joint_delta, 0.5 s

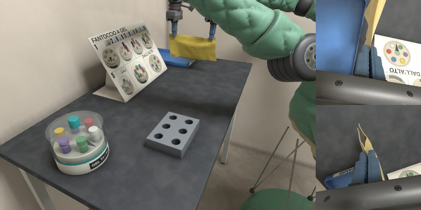R joints 97 -1 -80 95 -77 93 -131, 575 318 195, -10 9 -99, -73 67 13, 2. L joints -26 128 21 106 120 -76 80, 695 485 193, -6 3 -100, -80 59 6, 2. Torso joints 549. Base. Camera -449 752 474, 84 -12 -53, -16 -99 -3

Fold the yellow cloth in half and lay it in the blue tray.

R474429510294502493371499 L386548531316522472383501 B500500500
